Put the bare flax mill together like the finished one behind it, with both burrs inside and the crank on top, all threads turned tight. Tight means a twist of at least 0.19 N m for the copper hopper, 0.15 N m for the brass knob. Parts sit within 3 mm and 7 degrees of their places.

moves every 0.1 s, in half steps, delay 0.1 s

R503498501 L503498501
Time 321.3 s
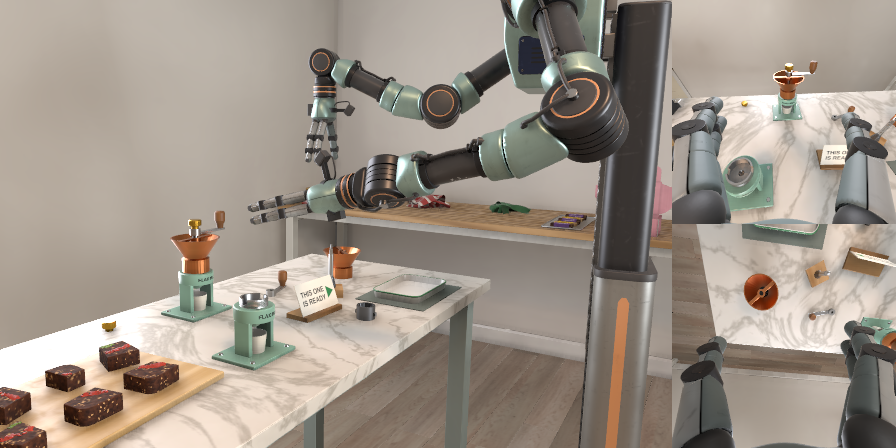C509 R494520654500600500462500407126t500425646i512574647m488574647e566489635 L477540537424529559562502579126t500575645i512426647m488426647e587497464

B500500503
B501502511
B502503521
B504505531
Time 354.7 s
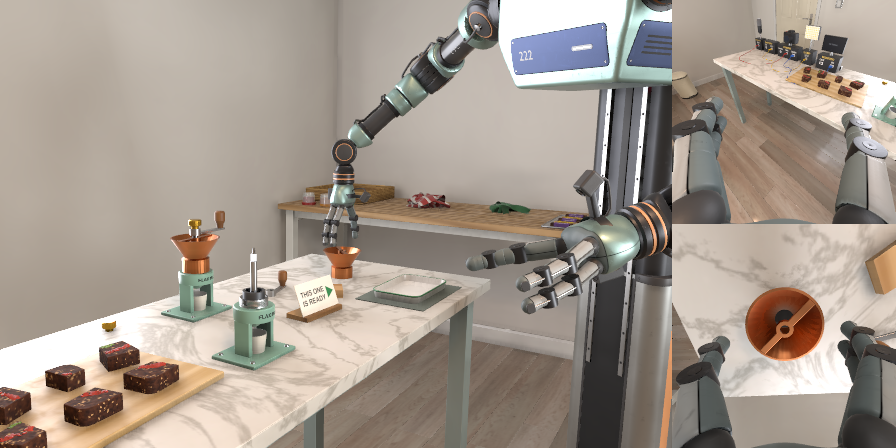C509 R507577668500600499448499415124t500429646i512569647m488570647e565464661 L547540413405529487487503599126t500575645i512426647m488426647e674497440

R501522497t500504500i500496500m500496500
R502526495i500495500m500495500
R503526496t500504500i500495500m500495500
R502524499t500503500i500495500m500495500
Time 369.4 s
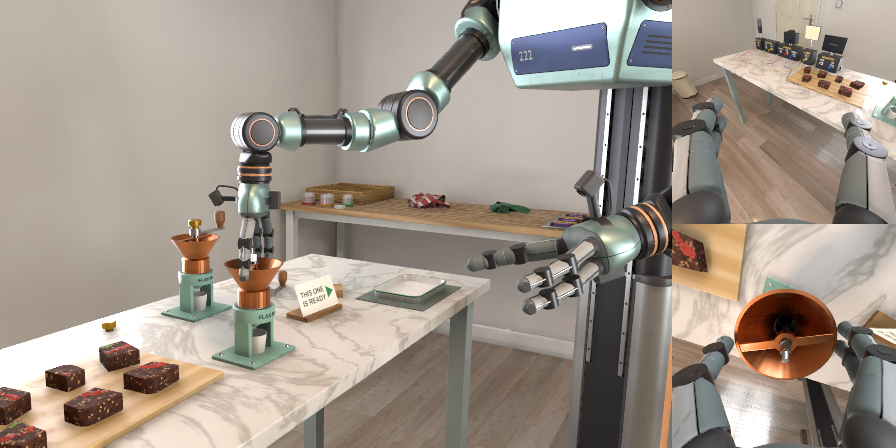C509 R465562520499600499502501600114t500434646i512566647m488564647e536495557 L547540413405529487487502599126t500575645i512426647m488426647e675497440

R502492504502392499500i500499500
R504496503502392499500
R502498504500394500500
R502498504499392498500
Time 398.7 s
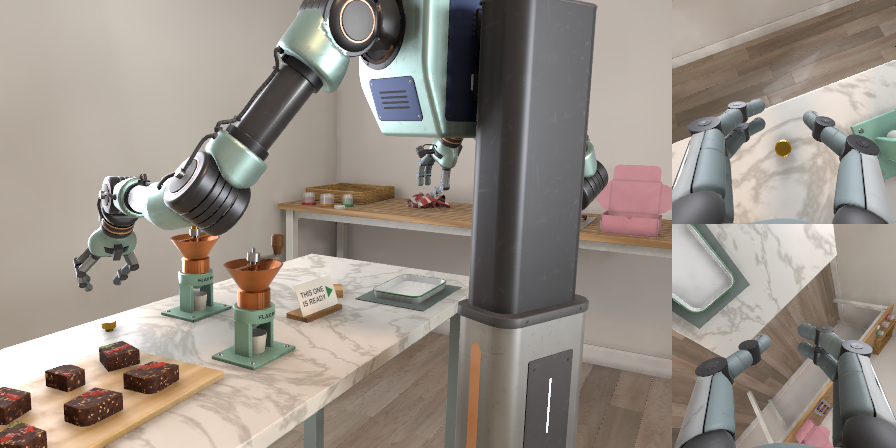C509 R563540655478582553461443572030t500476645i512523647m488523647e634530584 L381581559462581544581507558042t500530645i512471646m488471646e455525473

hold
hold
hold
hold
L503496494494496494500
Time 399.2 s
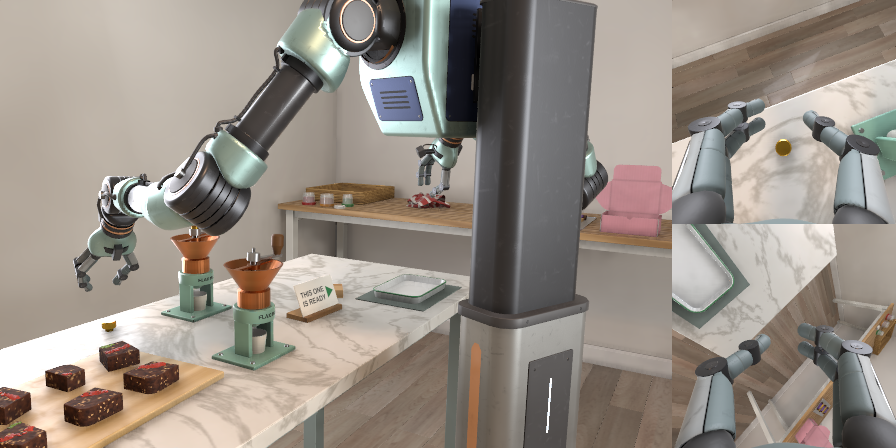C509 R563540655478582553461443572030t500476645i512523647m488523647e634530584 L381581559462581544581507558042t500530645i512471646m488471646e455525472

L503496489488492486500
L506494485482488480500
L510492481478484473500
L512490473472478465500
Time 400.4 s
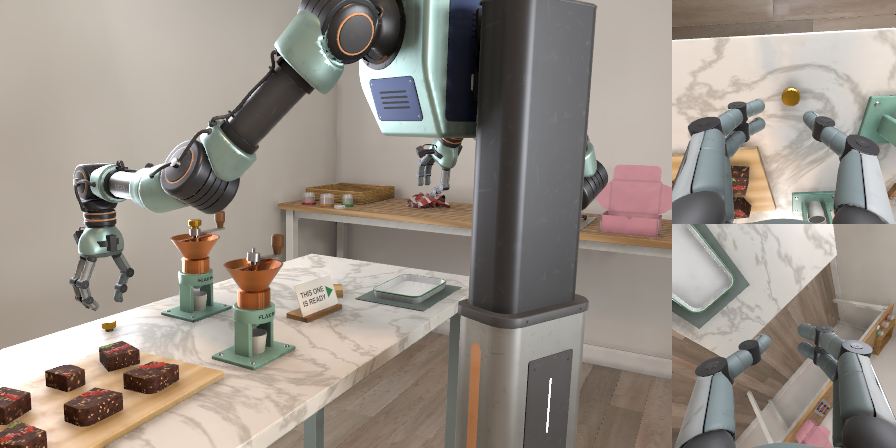C509 R563540655478582553461443572030t500476645i512523647m488523647e634530584 L386588547501600500561499580042t500530645i512471646m488471646e447522496

L502506499
hold
hold
hold
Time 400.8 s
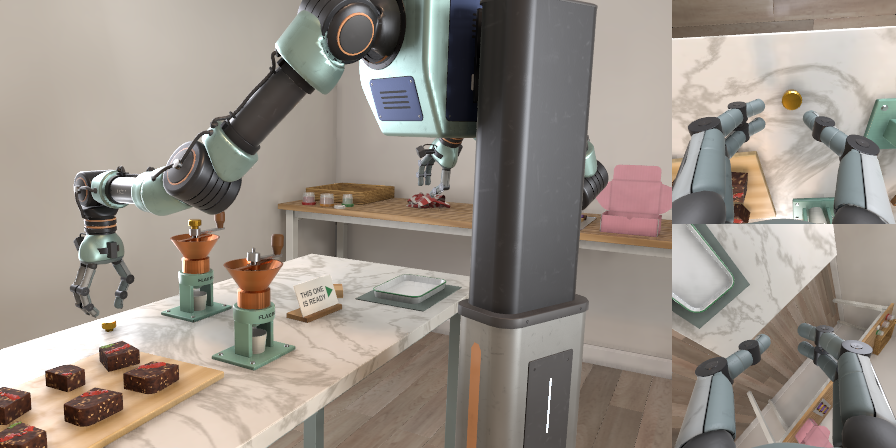C509 R563540655478582553461443572030t500476645i512523647m488523647e634530584 L386591547500600501561499579042t500530645i512471646m488471646e448522497

L503510510498500501500
L504522520t500496500i500504500m500504500
L505530518t500495500i500505500m500505500
L502532508
L501528502t500495500i500505500m500505500
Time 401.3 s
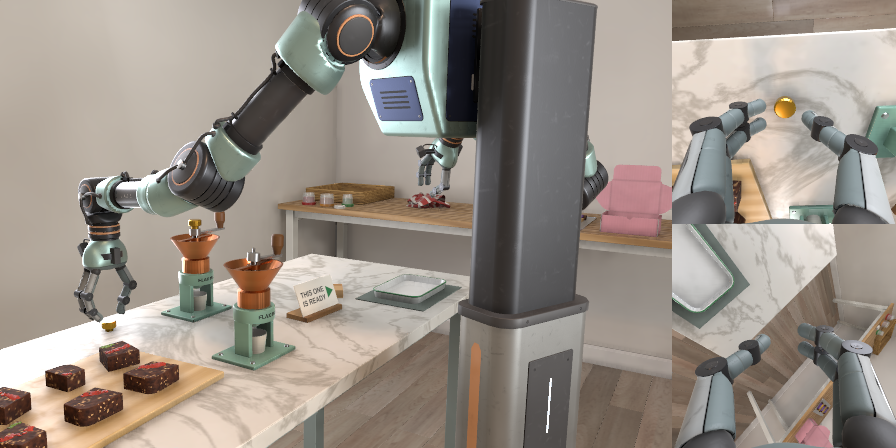C509 R563540655478582553461443572030t500476645i512523647m488523647e634530584 L387595550500600500561500579037t500528645i512473646m488473646e449522502

L502524499t500495500i500505500m500505500
L504512498t500495500i500505500m500505500
Lt500495500i500505500m500505500
Lt500495500i500505500m500505500
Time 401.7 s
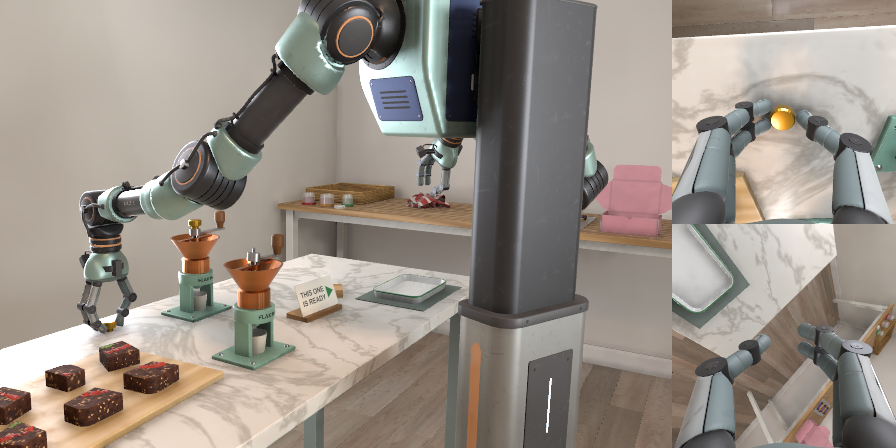C509 R563540655478582553461443572030t500476645i512523647m488523647e634530584 L387600551500600500561500579026t500522645i512479646m488479646e449521505

Lt500495500i500505500m500505500
L501498497t500497499i500502499m500502499
Lt500489496i500508497m500508497
Lt500481491i500514494m500514494
Lt500479490i500516494m500516494
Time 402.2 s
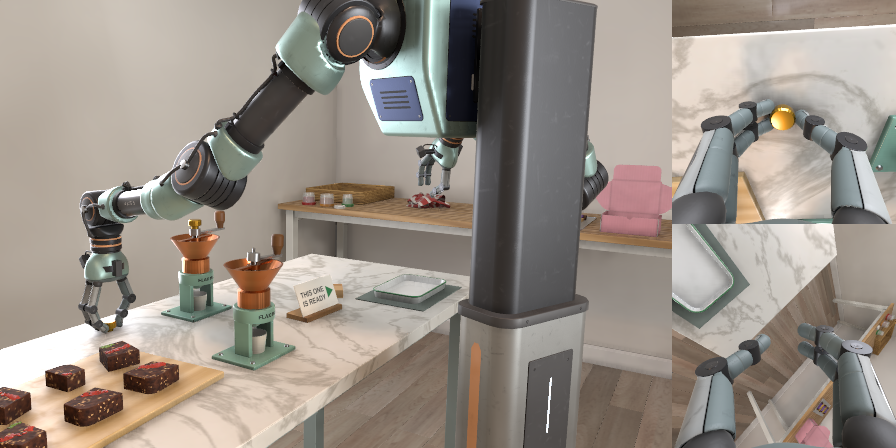C509 R563540655478582553461443572030t500476645i512523647m488523647e634530584 L387600551500600500561500579020t500519646i512482647m488482646e449521505

R501500502t500497500i500503500m500503500 L502494499i500517494m500516494
R497504515499500503500 L502478499
R490510531 L501460502t500481492
R482518551497502504500 L502444512501498502500
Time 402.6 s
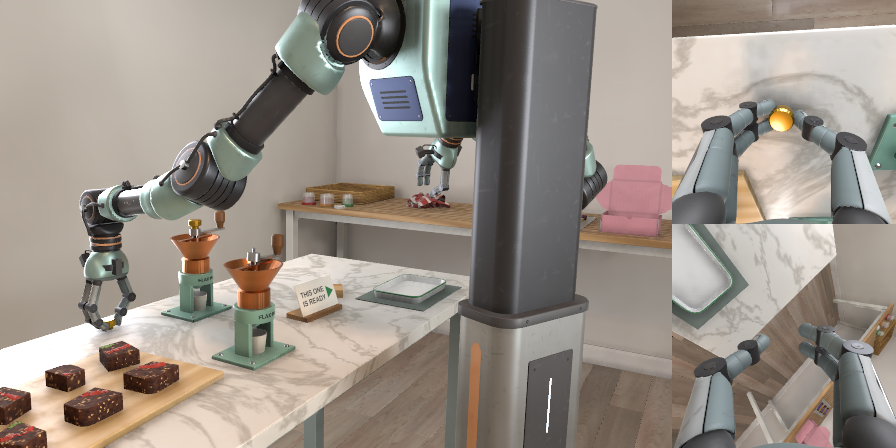C509 R563540656477582553462443573034t500474645i512525647m488525647e633530585 L387599551500600500561500580017t500517644i512483646m488482646e449522504

R476524568497502506500 L501432527505498504500
R473528579498502508500 L501428552508496507500
R471530584498502508500 L502426574512492509500
R473528579498500505500 L501428589516490512500
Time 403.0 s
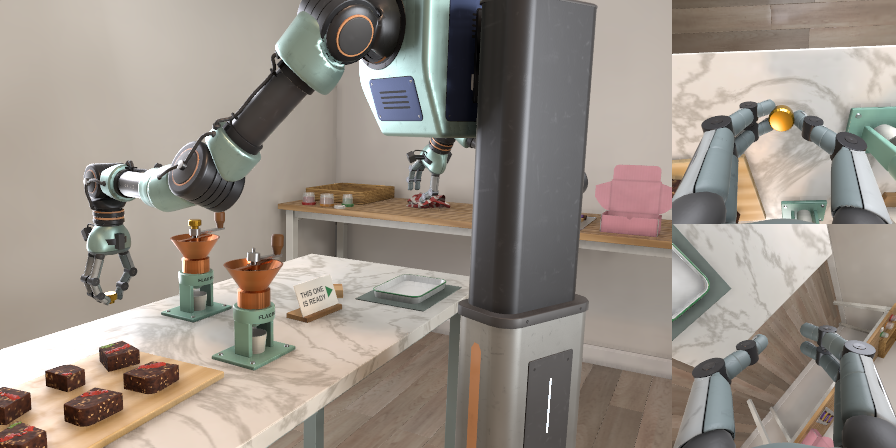C509 R558545668475582551464443574036t500473645i512526647m488526647e623532589 L387587555497600502560500580017t500517645i512483646m488482646e449522503

R477524565500500504500 L503432592518488513500
R483516548 L503436592520486512500
R490510531501500502500 L503436592520486512500
R495504516501500502500 L504436594521486513500
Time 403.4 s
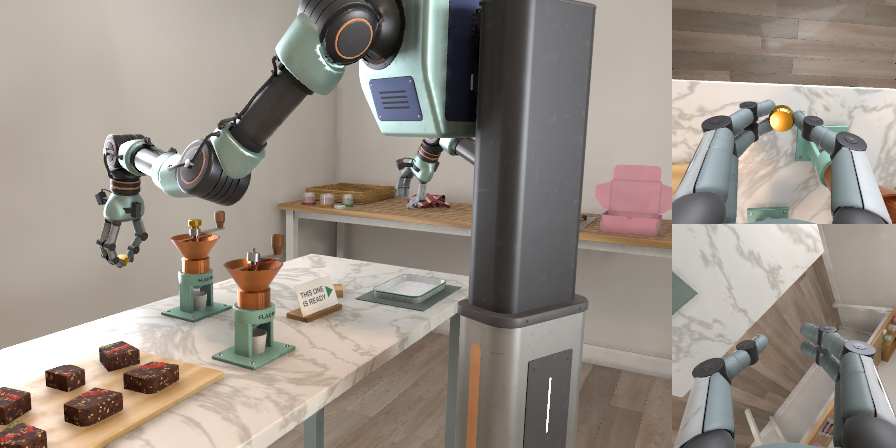C509 R552551685472582550467443575036t500473645i512526647m488526647e612531596 L387572575488598514553495585017t500517645i512483646m488482646e450520511

L504436594523486513500
L506436593524486510500
L506436593525486512500
L508438589523486513500
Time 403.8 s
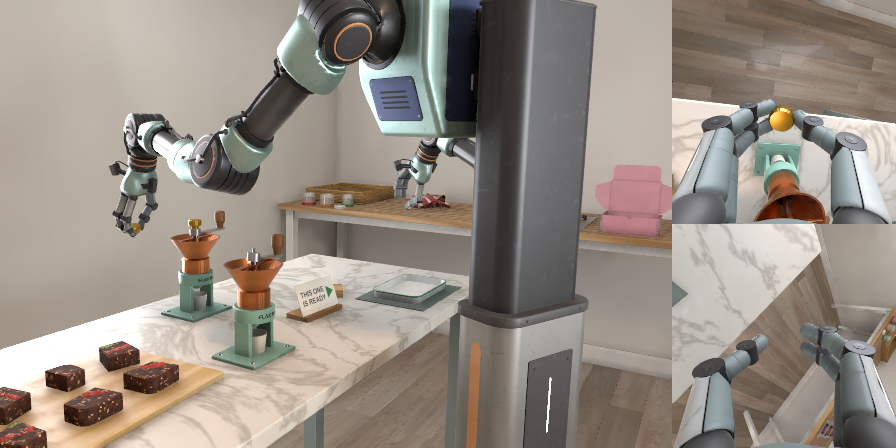C509 R551552688471582550467442575036t500473645i512526647m488526647e611531597 L387557599476593529543483589017t500517645i512483646m488482646e453518523

L508442580522486511500
R501498497 L506448570521488509500
L507454558518492508500
L506464545515494506500
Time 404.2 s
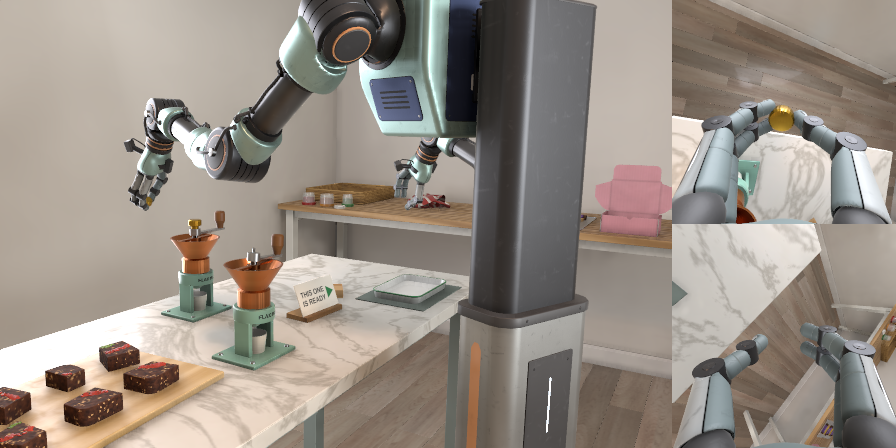C509 R551552688471582550467442575036t500473645i512526647m488526647e611531597 L388545618466585541536472589017t500517645i512483646m488482646e457514533

L504472532511496503500
L503484514506498503500
hold
hold
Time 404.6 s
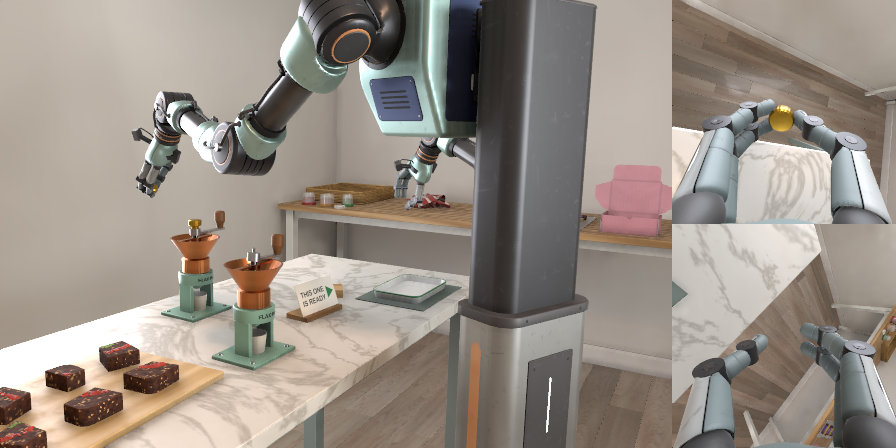C509 R551552688471582550467442575036t500473645i512526647m488526647e611531597 L389539626462580546534466587017t500517645i512483646m488482646e458512537

hold
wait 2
L500500496
hold
hold
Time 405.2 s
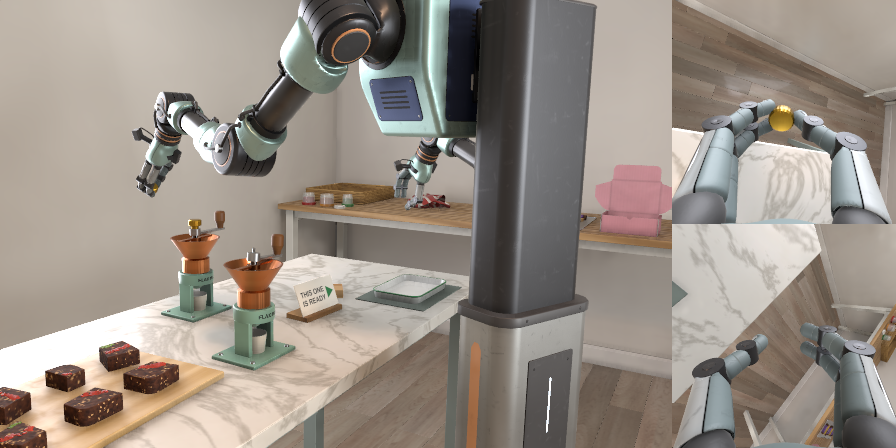C509 R551552688471582550467442575036t500473645i512526647m488526647e611531597 L389539626462580547534465587017t500517645i512483646m488482646e459512537

hold
B497499503
B489498512
B477496525
B465493538
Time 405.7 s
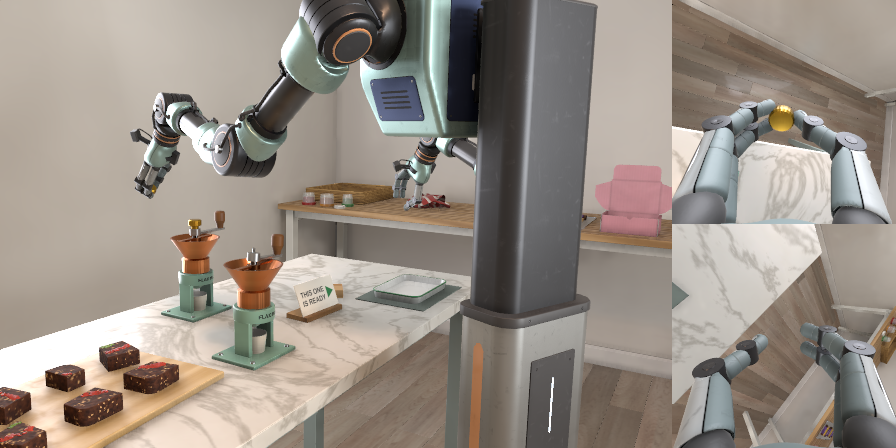C509 R549553687471582550466443575036t500473645i512526647m488526647e611531596 L388540622461580546533466588017t500517645i512483646m488482646e459512534

B454490549
B447488557
B442487562
B440486565
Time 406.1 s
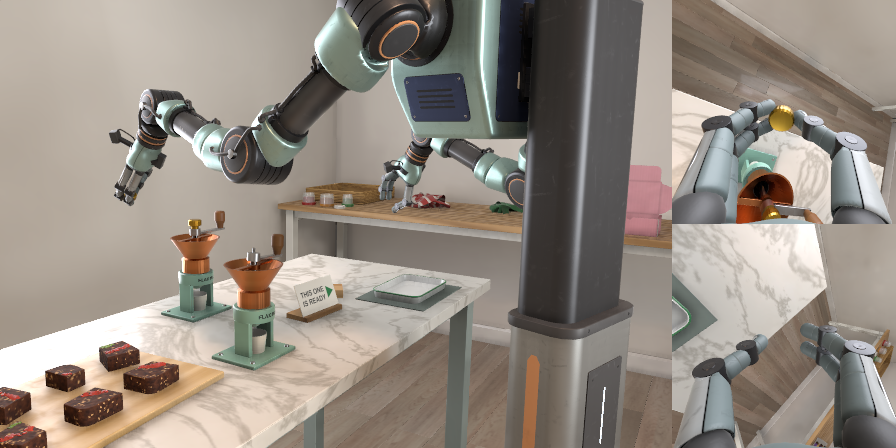C509 R539552670464582545456442569036t500473645i512526647m488526647e613531589 L388539582455580540520465592017t500517645i512483646m488482646e471513505

B439485567
B441485566
B445487561
B452489552
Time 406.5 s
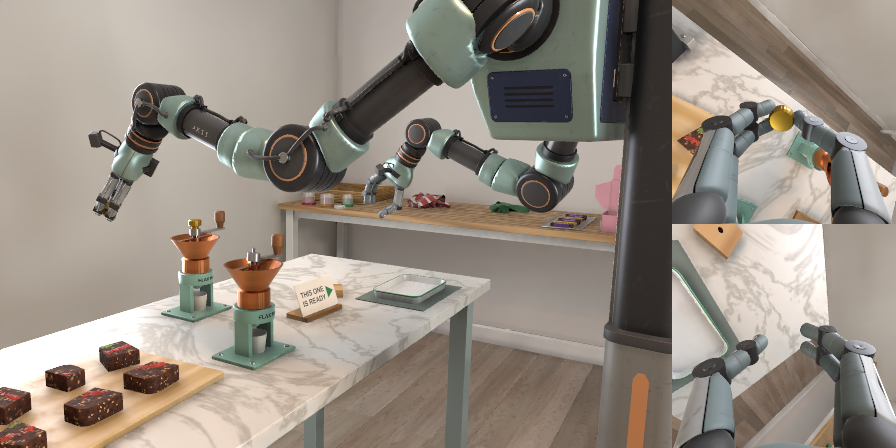C509 R527552644455582537443442559036t500473645i512526647m488526647e615531580 L397539528448580530501465594017t500517645i512483646m488482646e494512470

B459491545
L499500503 B470494533
L497500504499498498500 B482496521
hold
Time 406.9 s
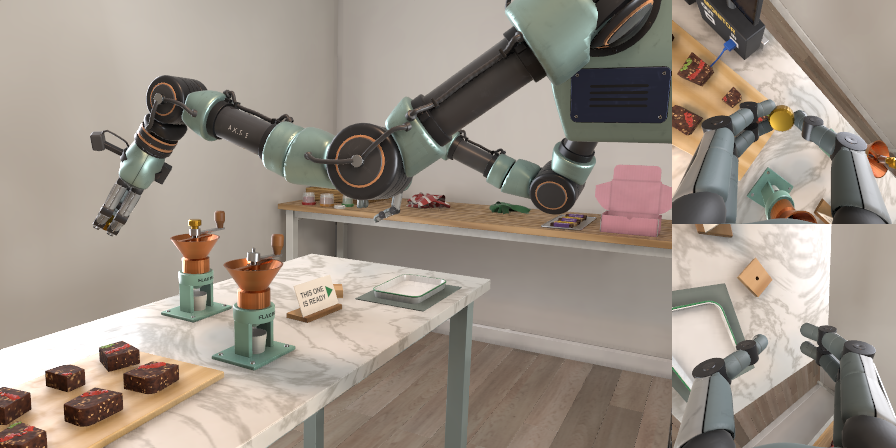C509 R523552625451581531436442550036t500473645i512526647m488526647e618531574 L411539493444579523489465593017t500517645i512483646m488482646e514512449

hold
hold
hold
hold
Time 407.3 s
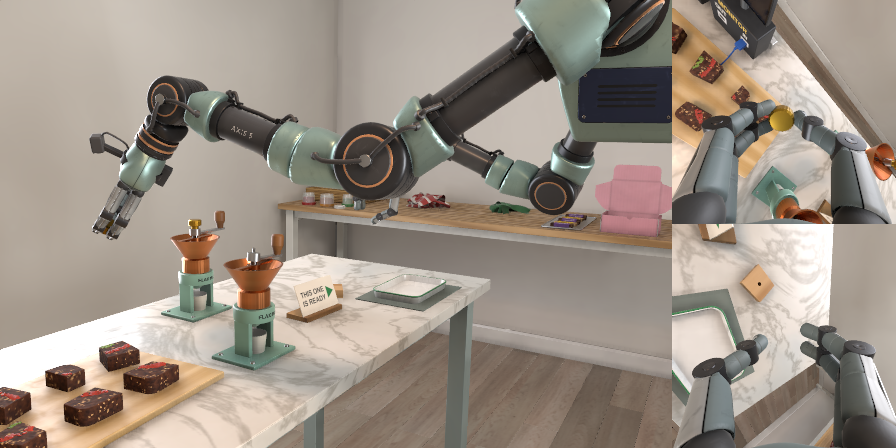C509 R522553625450582530435443549036t500473645i512526647m488526647e618531574 L411539491444580521486466593017t500517645i512483646m488482646e515511447

hold
hold
hold
hold
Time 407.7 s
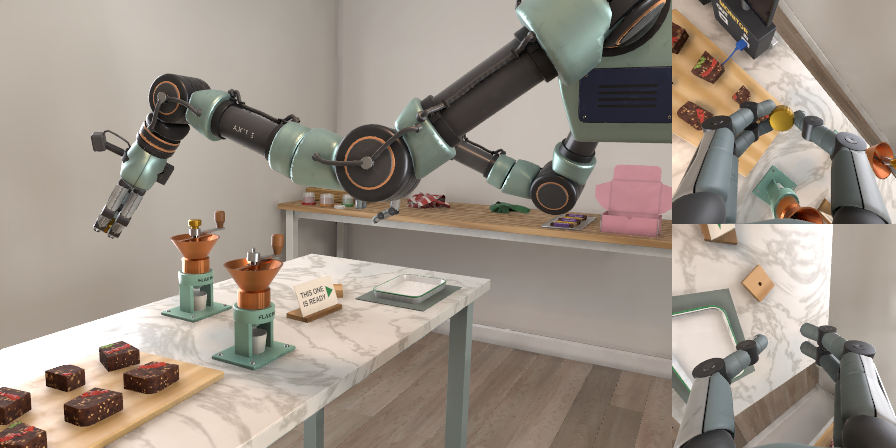C509 R522552624450581530435442549036t500473645i512526647m488526647e619531574 L412539490444580521486465593017t500517645i512483646m488482646e515512447

hold
R493498483492496502500 L516496509501496493500
R485496465482490505500 L534492520501492486500
R474496448472486507500 L548490533503490480500
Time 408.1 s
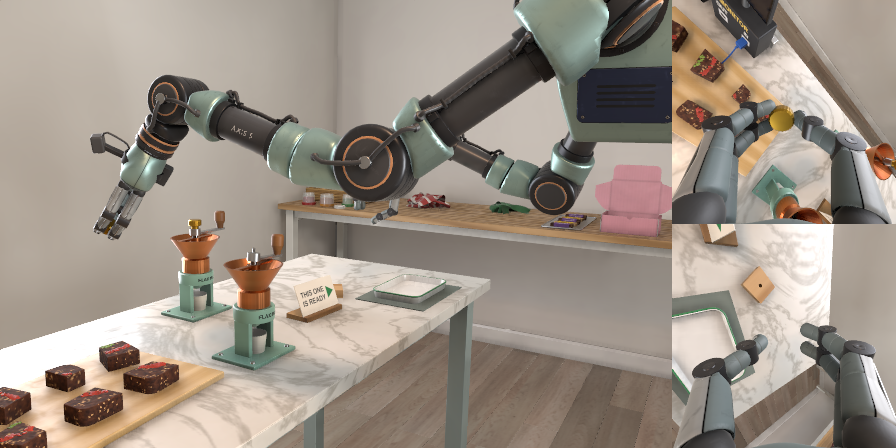C509 R521552623450582527435443550036t500473645i512526647m488526647e619531574 L413539491446581521484466593017t500517645i512483646m488482646e515512448

R467498436462482510500 L560492542503488476500
R458496420454478512500 L573492553501484470500
R455496410448476513500 L582488558499480469500
R456494403441478514500 L586486557498480467500
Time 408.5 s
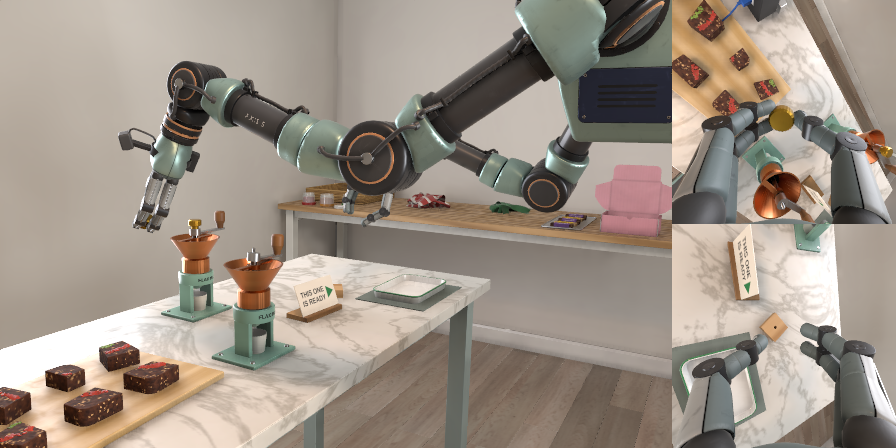C509 R515552611443582503432451555036t500473645i512526647m488526647e614530574 L423538499457588518472468590017t500517645i512483646m488482646e517510456

R458492400440480515500 L591488557496480468500
R459492401440482515500 L592492555495480471500
R457492398438484516500 L591496553493482472500
R457492398438488516500 L583504543492486473500t500482493i500517493m500517494
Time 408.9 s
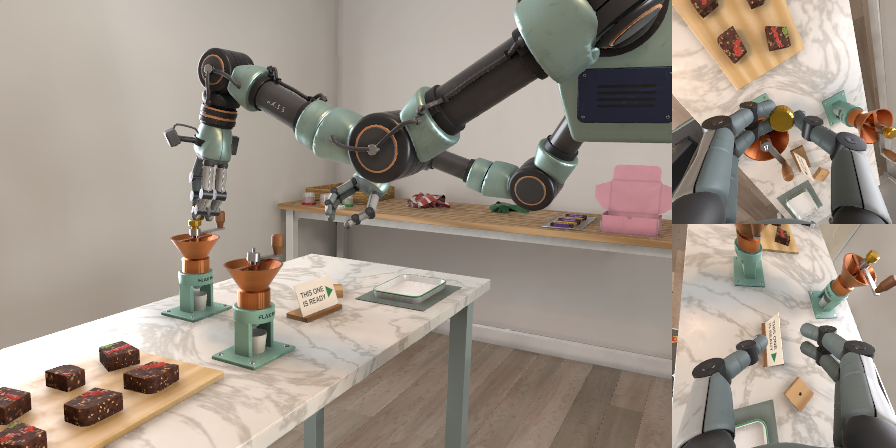C509 R503551586438564455426471561036t500473645i512526647m488526647e607529572 L446536513479597510450481584017t500517645i512483646m488482646e522506468

R458494400441490512500 L574510530491490475500
R460496408448494510500 L555522517491494480500
R464498417458496507500 L537532509492496486500
R467502432472498504500 L522532502496498493500
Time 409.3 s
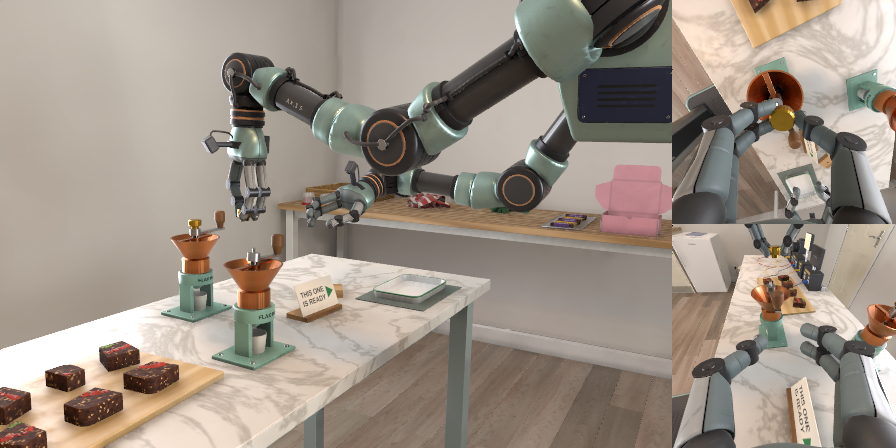C509 R494549567437535430424490564036t500473645i512526647m488526647e598529564 L461538520495600503441495580018t500518645i512483646m488483646e526504475

R470502446483498502500 L511526499
R479502461492500502500 L504514498
R486502474496500502500 L501506497
R493504483
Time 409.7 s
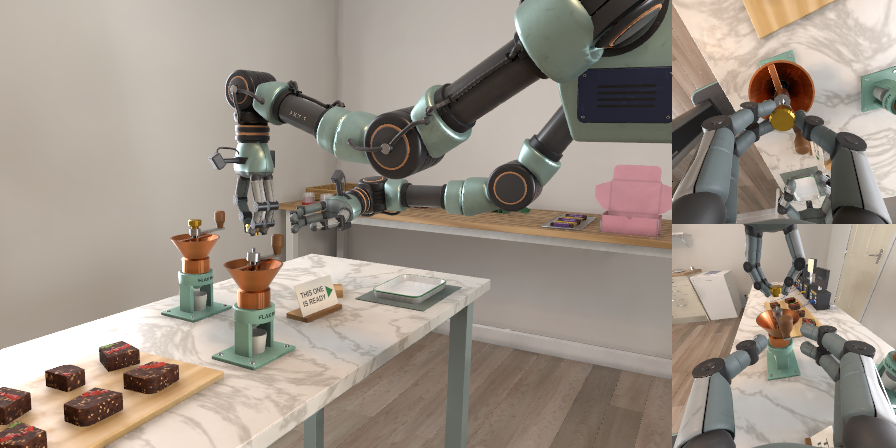C509 R486550553437518424423500564036t500473645i512526647m488526647e592529558 L464545521500600500440500580018t500518645i512483646m488483646e527505475

R496500493
hold
R501498497
hold
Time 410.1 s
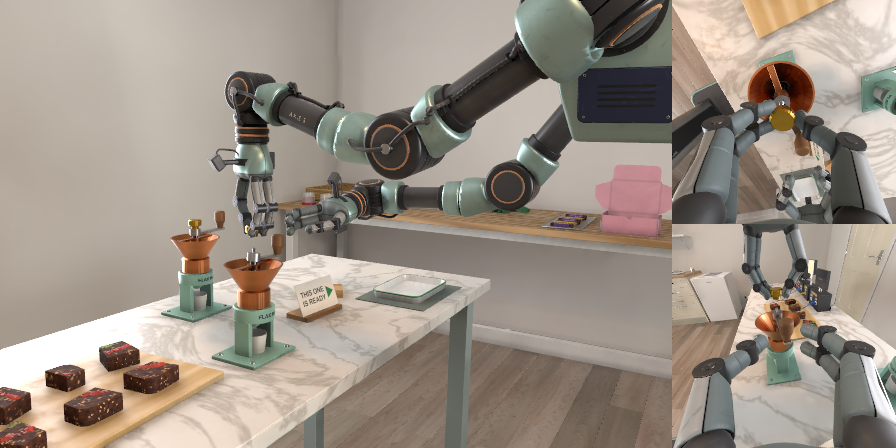C509 R484551551437517424423500564036t500473645i512526647m488526647e591528557 L464546521500600500440500580018t500518645i512483646m488483646e527506475

hold
L504498498
hold
R501498497 L504500498499500498500
R494506489 L503510496496500497500
R482512480 L502520495494500497500
R476512472 L503520496495500498500
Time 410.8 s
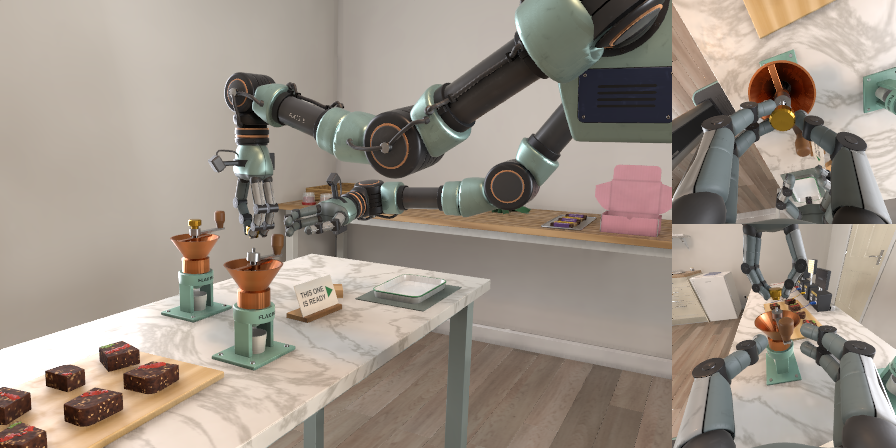C509 R484551550437517424423500564036t500473645i512526647m488526647e590528557 L464547521501600499440501580018t500518645i512483646m488483646e527505475

R473508467 L501514497
R477502467 L504510498t500480491i500516494m500515494
R482498471t500504500i500495500m500495500 L504508498
R485498476t500505500i500494500m500494500 L504508498
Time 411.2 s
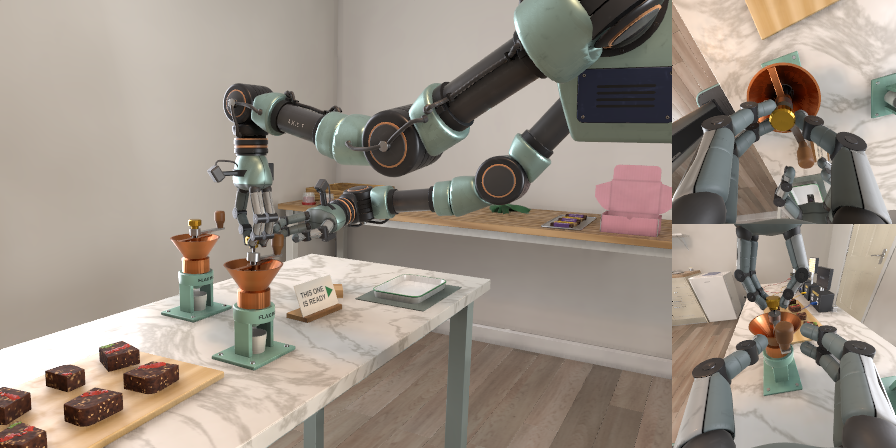C509 R478554544437517424423500563036t500473645i512526647m488526647e585525554 L464551521502600496440504580018t500518645i512483646m488483646e527505475

R489496481t500505500 L504508498
R498496488t500503499i500497499m500496499
R507498492t500507498i500494498m500494498
Rt500501500i500499500m500499500
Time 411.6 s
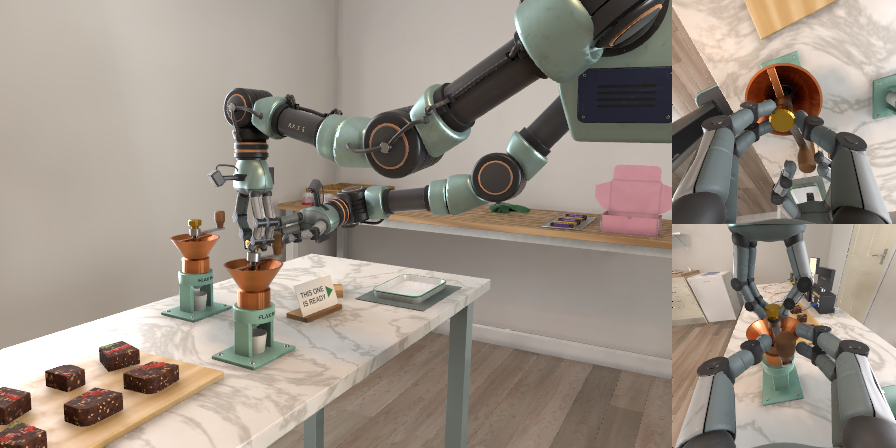C509 R475553540437517424423500564026t500478645i512521647m488521647e583525552 L464552521501600496440504580017t500518645i512483646m488483646e527505475

hold
Ri500502501m500501500
hold
L502500499500504500500t500479490i500517493m500517493
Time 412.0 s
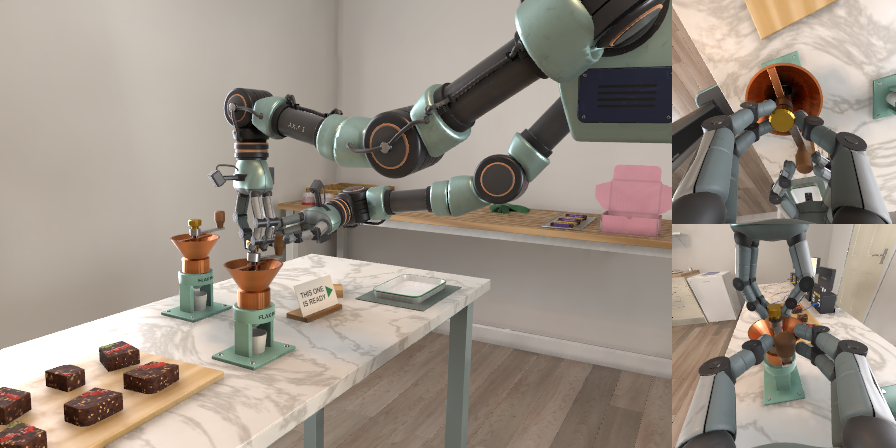C509 R476554539437517424423500564023t500480645i512519647m488520647e583525551 L464552521501600496440504580017t500518645i512483646m488483646e527505475

L504500498500528500500t500477489i500518492m500518492
L504500498500558500500i500519492m500519492
L504500500500586500500
L506500499500606500500
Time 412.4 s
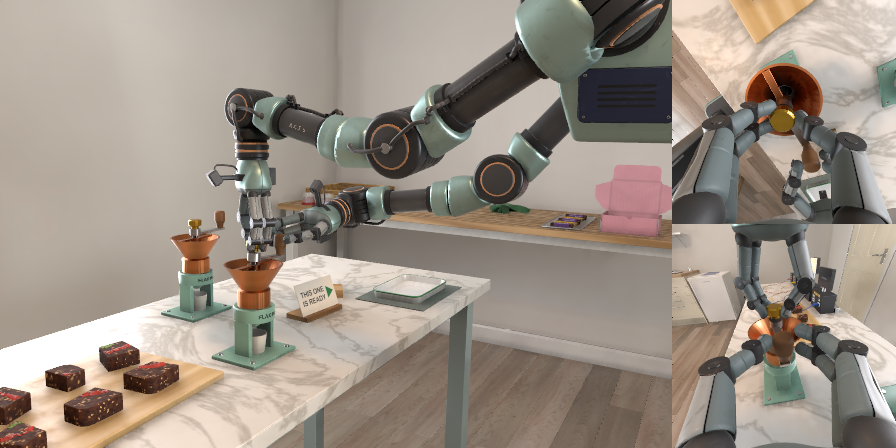C509 R476554539437517424423500564024t500479645i512519647m488520646e583525551 L464552521501600496458504591017t500518645i512484646m488483646e527505475

L506500499502612499500
L505500497502610499500
L505500497500608500500
L505500497500608500500
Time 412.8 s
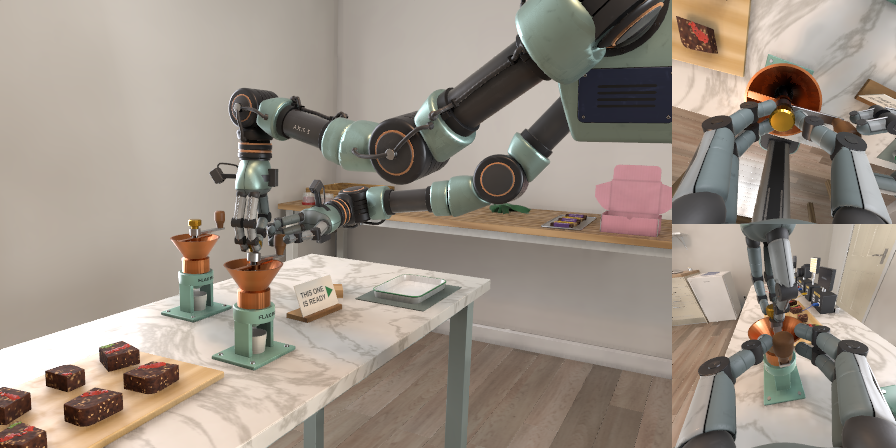C509 R476554539437517424423500564024t500479645i512519647m488520646e583525551 L465552521498600497528503596017t500518645i512484646m488483646e529508475

L504500495500608500500
L504500495502610499500
L504500495502610499500
L503500494500614500500
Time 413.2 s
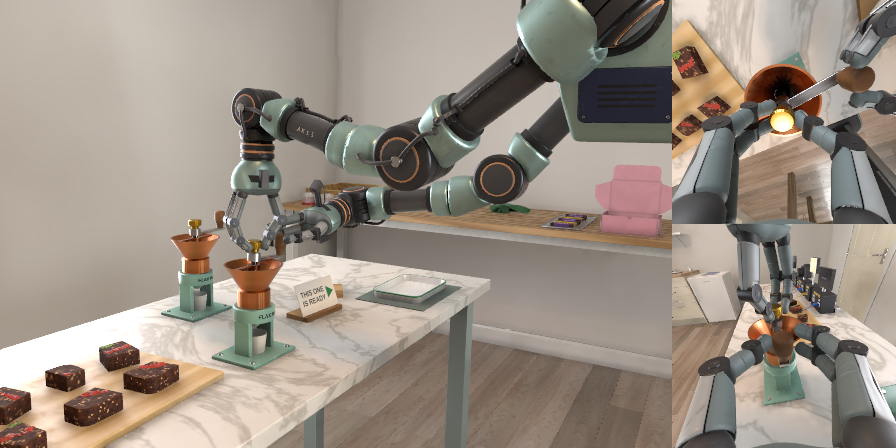C509 R476554539437517424423500564024t500479645i512519647m488520646e583525551 L465553520497600500593503536017t500518645i512484646m488483646e531510474

L502500495500616500500
L502500495500614500500
L500500496500614500500
L500500496500618500500
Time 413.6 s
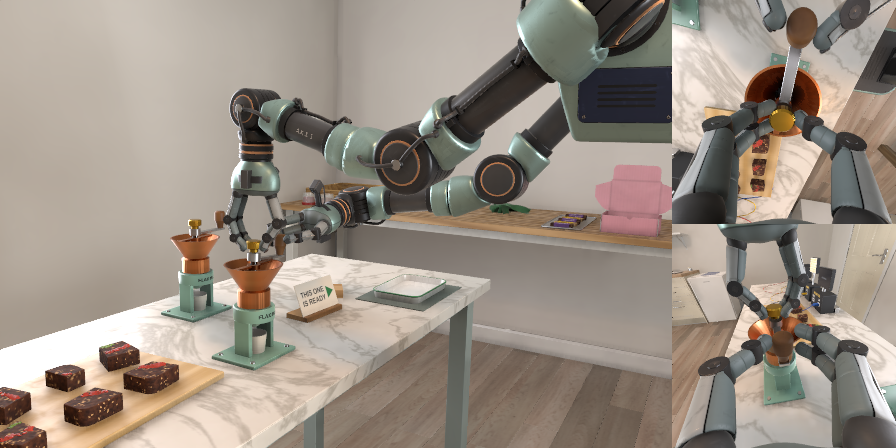C509 R476554540437517424423500564024t500479645i512519647m488520646e583525551 L465553520498600503589503454017t500518645i512484646m488483646e530511473

L500500496502618499500
L500500496499614498500
L498500496500614500500
L499500498500614500500
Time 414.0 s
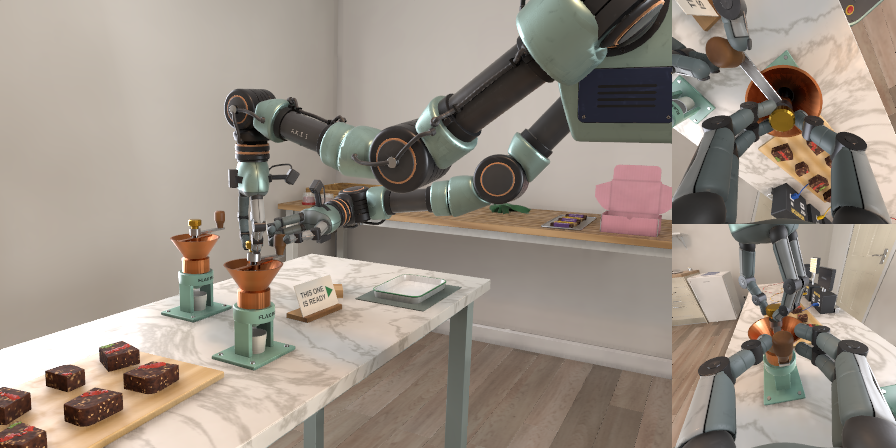C509 R476554539437517424423500564024t500479645i512519647m488520646e583525551 L465553520500600504531504405017t500518645i512484646m488483646e529510472

L499500498500614500500
L500500500500614500500
L500500500500618500500
L500500500500616500500
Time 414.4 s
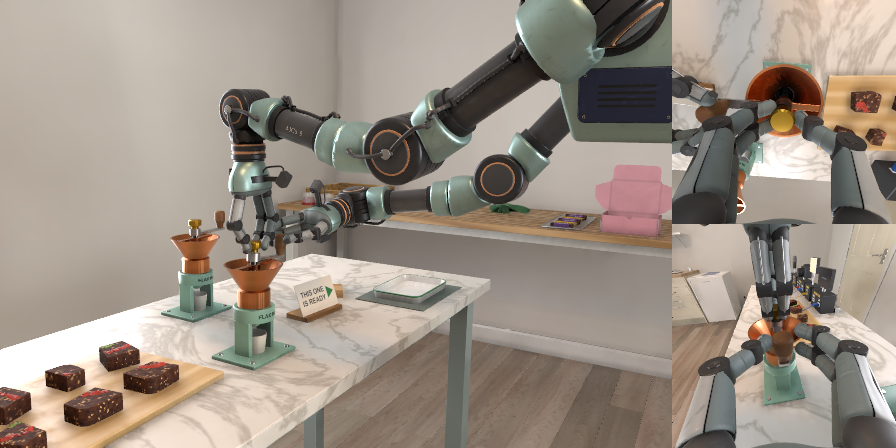C509 R476554539437517424423500564024t500479645i512519647m488520646e583525551 L464553520504600502440504420017t500518645i512484646m488483646e526507473

L501500502500616500500
L503500501500616500500
L503500501500600500500
L503500501500582500500t500479491i500516494m500517493
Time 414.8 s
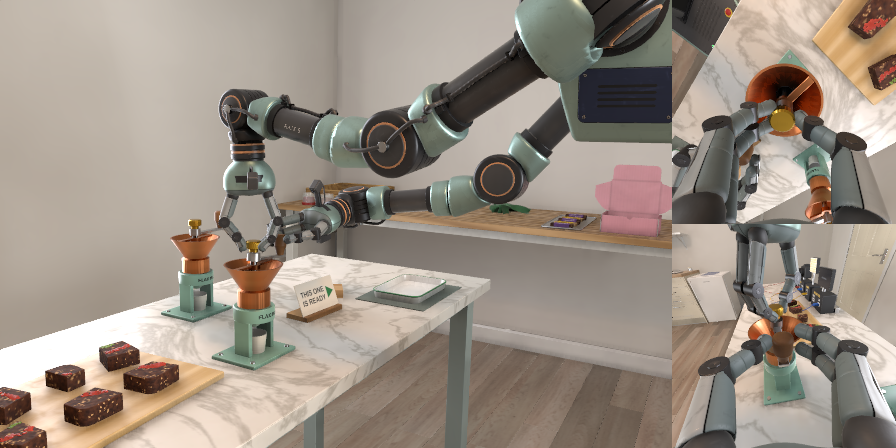C509 R476554539437517424423500564024t500479645i512519647m488520646e583525551 L464553520504600499401504484017t500518645i512484646m488483646e526505474

L502500499500554500500t500490497i500508498m500508498
L502500499500526500500t500501500i500499500m500499500
L504500498501488502500t500502500i500498500m500498500
L503498496501446502500t500503500i500497500m500497500
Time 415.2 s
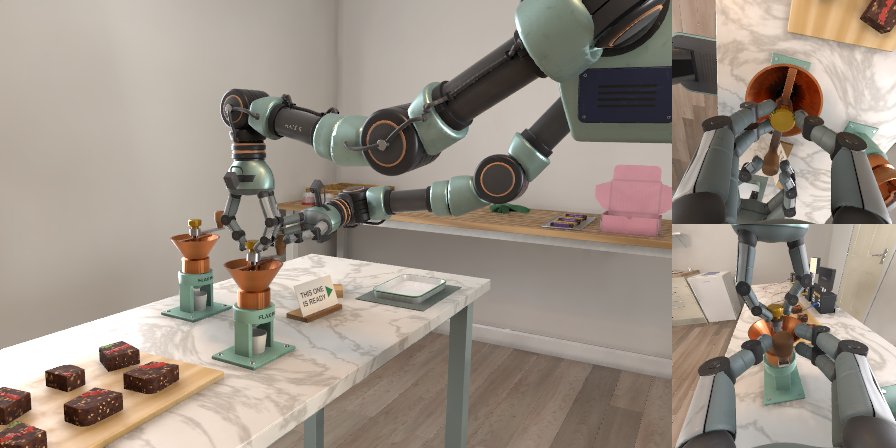C509 R476554539437517424423500564024t500479645i512519647m488520646e583525551 L464553520503600497407504537019t500519645i512483646m488483646e526504475

L503498496501414502500t500503500i500497500m500497500
L503496496502394504500t500505500i500495500m500495500
L504494495500388504500t500504500
L504494495499384503500
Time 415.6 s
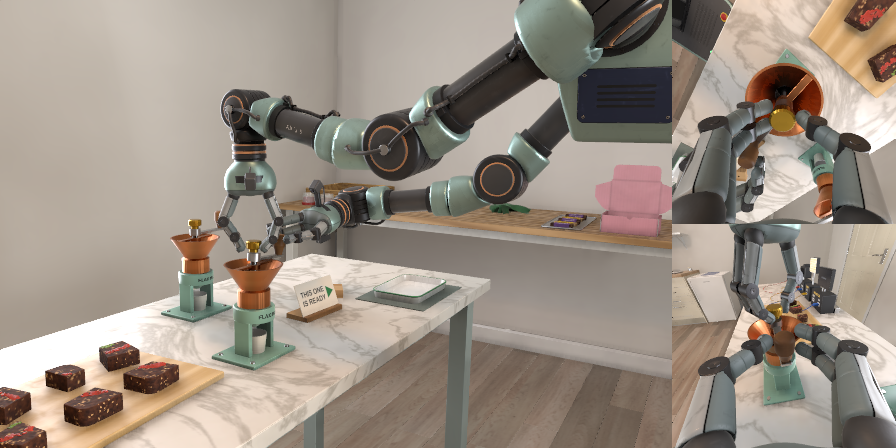C509 R475554540437517424423500564024t500479645i512519647m488520646e583525551 L464553520502600500402502481026t500523645i512479646m488479646e527507474

L504494498499386503500
L504496498499384503500
L504498498498384501500i500499500
L504498498500386500500
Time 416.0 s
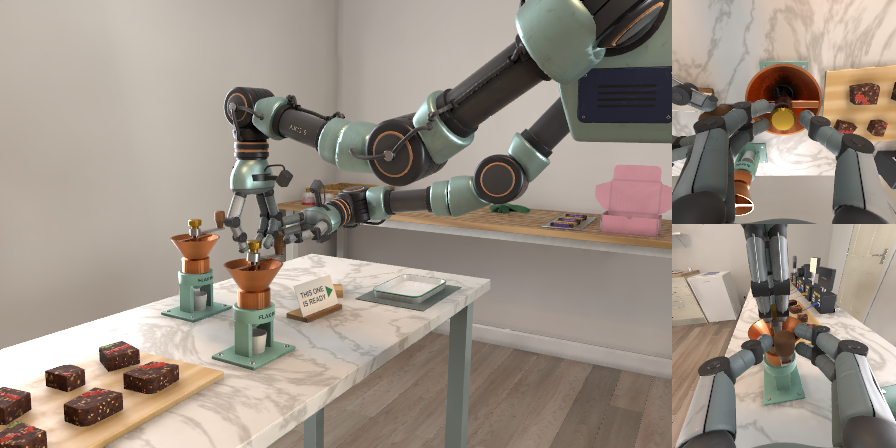C509 R476554539437517424423500564024t500479645i512519647m488520646e583525551 L464552520500600500452500412032t500525645i512476646m488476646e528508474

L504496498500384500500
L505498497500384500500
L504498500500386500500
L504498500500384500500
